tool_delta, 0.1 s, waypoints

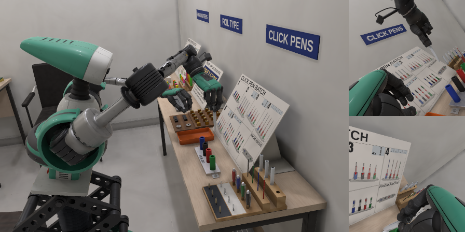R 115 417 1017, 3 100 -5, 69 -6 -72, 0, tips 15 36 124, 25 49 125, 7 54 126, -10 41 60, -22 40 54. L 7 507 1245, 51 74 -44, -63 67 39, 8, tips 15 -35 125, 21 -58 125, 4 -59 126, -12 -59 122, -28 -61 110. Base. Camera 1446, -3 40 92, 100 8 0

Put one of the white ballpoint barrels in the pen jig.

R520431501501499498499t500506498i499498499m500496497r500500500l501500501 L500500500499500500500t500500500i500501501m500500500r500500500l500500500 B500500500
